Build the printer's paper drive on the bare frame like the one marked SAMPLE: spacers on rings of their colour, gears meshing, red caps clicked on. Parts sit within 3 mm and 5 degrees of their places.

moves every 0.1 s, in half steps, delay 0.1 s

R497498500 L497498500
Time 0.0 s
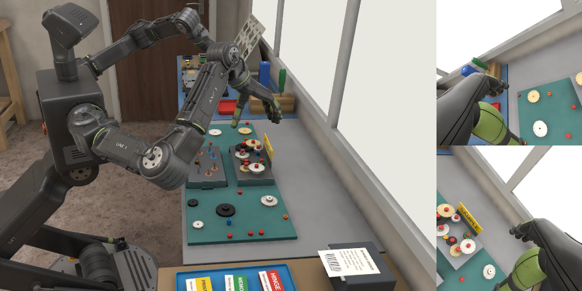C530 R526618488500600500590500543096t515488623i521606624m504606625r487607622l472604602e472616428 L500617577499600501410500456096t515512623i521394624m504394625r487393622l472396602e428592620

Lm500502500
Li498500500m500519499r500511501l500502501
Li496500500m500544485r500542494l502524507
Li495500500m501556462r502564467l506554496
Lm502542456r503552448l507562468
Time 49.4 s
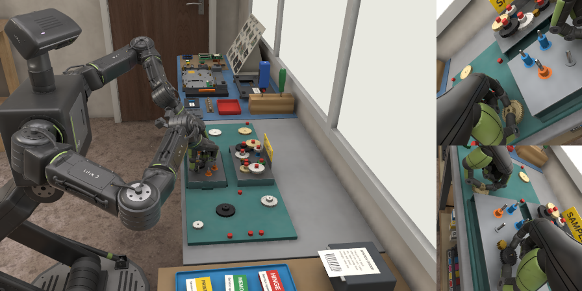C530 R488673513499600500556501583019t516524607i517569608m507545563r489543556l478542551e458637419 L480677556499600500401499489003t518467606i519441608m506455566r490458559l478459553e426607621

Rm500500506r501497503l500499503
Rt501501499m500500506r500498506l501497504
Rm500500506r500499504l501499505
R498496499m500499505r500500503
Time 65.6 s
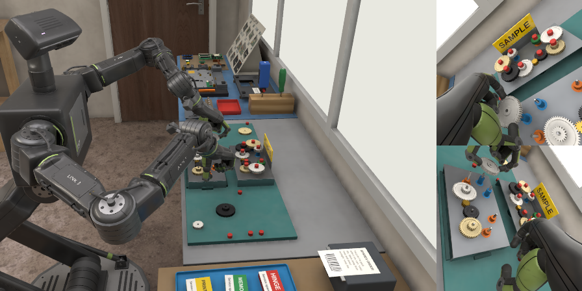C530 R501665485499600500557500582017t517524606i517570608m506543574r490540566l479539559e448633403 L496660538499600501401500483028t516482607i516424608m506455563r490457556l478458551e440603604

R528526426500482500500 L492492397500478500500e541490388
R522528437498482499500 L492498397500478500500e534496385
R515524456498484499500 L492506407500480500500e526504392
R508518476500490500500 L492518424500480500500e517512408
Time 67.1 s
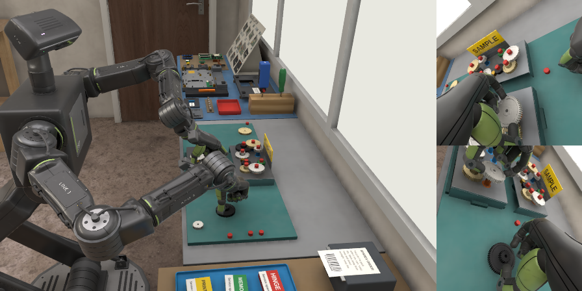C530 R508675465499600500541500591017t517524606i517570608m506543574r490540566l479539559e443637398 L495664503499600501410500456028t516482607i516424608m506455563r490457556l478458551e452604565

hold
hold
hold
R499502502
R498506503 L497500500
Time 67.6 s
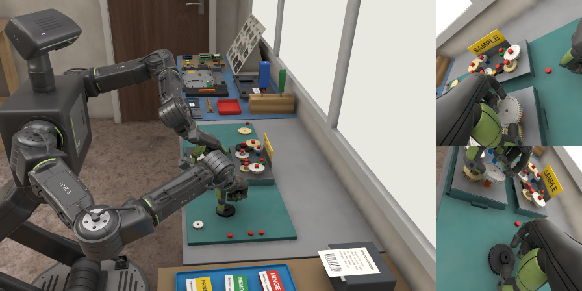C530 R508675465499600500541500591017t517524606i517570608m506543574r490540566l479539559e443637398 L495665504499600501411500455028t516482607i516424608m506455563r490457556l478458551e452604565

R498510503 L497504500
R499512502 L498506503
R499510502 L498508503
R499504502 L498508503
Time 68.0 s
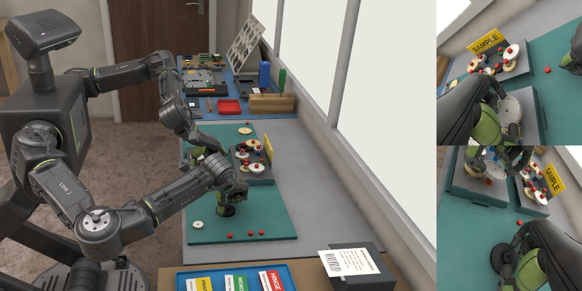C530 R508677465499600500541500591017t517524606i517570608m506543574r490540566l479539559e443638398 L495666503499600501411500455028t516482607i516424608m506455563r490457556l478458551e453604565

R497500500
hold
hold
Rt501505500i501495500
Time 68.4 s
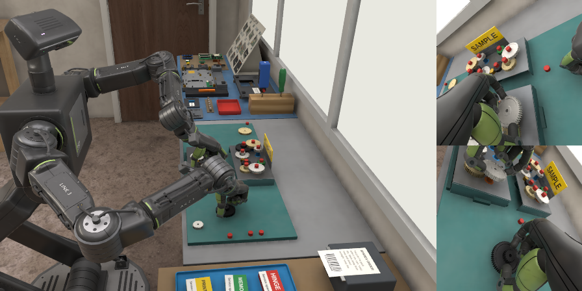C530 R508678465499600500541500591017t517524606i517570608m506543574r490540566l479539559e442638398 L495667504499600501411500455028t516482607i516424608m506455563r490457556l478458551e453605565

hold
Ri501495500
Rt500502500i500495500
Ri500495500
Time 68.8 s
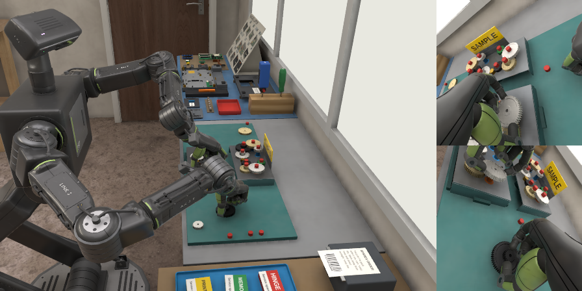C530 R508678465499600500541500591010t518529606i518565608m506543574r490540566l479539559e442638398 L495667504499600501411500455028t516482607i516424608m506455563r490457556l478458551e453605565

Rt500501500i500495500
Rt500503500i500497500 Lt499495499
Rt500500499i500499499
Rt500502498i500497498m500500499r500501499l500500499
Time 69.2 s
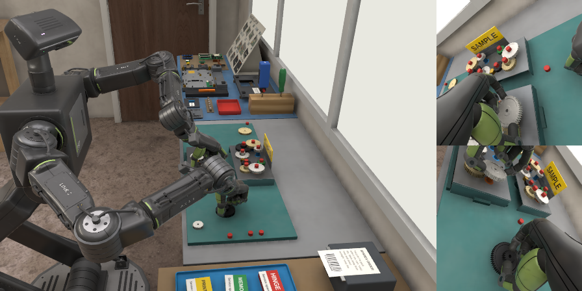C530 R508678465499600500541500591007t517530607i518561608m506543574r490540566l479539559e442638398 L495667504499600501411500455028t516482607i516424608m506455563r490457556l478458551e453605565

Rt500503498i501496497m500500497r500500497l500500497
R498498503i501496498l501500497
Rt501504499i501495498m500500497r500500497
Rm500500497r500500497l501501498
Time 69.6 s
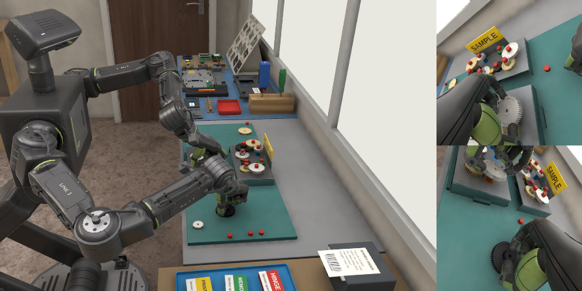C530 R508678465499600500541500591006t518531606i518561608m506543571r490540563l479539557e442638398 L495667504499600501411500455027t516482607i517424608m506455563r490457556l478458551e453605565

Rt500503499m500500497l500500498
Rm500500497r500500497l500500498
Rm500500497r500500497l500500498 L499500502
L499506502
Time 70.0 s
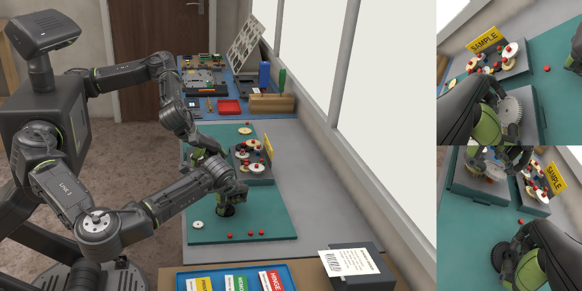C530 R508678465499600500541500591006t518532606i518561608m506543567r490540560l479539554e442638398 L495667504499600501411500455027t516482607i517424608m506455563r490457556l478458551e453605565

Rm500500497r500501498l500501498 L499512502
L498510503
L498506503t500496499i500504499
Rm500501498r500501499l500501499 Lt500499500i500502500
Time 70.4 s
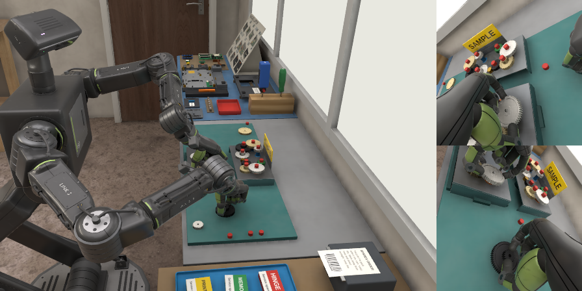C530 R508678465499600500541500591006t518532606i518561608m506543564r490541558l479540552e442638398 L495669503499600501411500455027t516482607i517424608m506455563r490457556l478458551e453606565

Lt500501500i500499500
Lt499503501i500497501
Rm500501500r499501499l500501499 Lt498505504i499495505
Lt499505504i499495505m500501505r500500503l500502504
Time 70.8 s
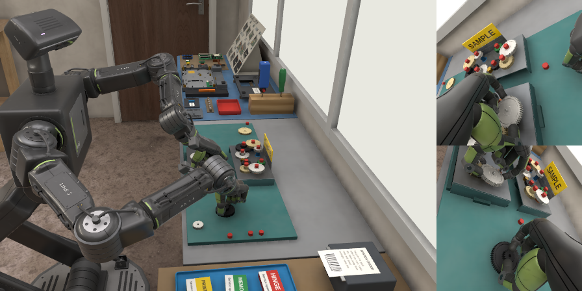C530 R508678465499600500541500591006t518532606i518561608m506544563r490541557l478541551e442638398 L495669504499600501411500455031t516484607i516422608m506455563r490457556l478458551e453607565

Li499497503m500500506r500501503l500501503
L497500500t500503502m500500506r500502507l501502506
Lt500504502m500500506r500501504l501501504
L497498500i500501500m500501505l500500503
